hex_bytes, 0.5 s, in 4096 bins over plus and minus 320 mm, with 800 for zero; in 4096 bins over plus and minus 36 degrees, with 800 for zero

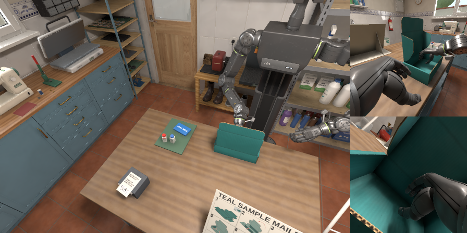R 292 928 648, -13 93 -35, -31 -37 -88, 34, tips 12 16 104, 18 63 105, 3 63 105, -10 63 102, -23 65 92. L 576 829 626, -45 73 51, 83 12 55, 48, tips 13 -9 104, 18 -70 106, 3 -70 105, -10 -70 102, -23 -72 92. Base. Camera 1832, -6 71 70, 100 9 0

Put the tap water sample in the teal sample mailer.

6AF73C5FA9378C55696808007F580380080C80080080980080080A800800809800803802801800800800670800800800800800800800800800800800800800800800800800800
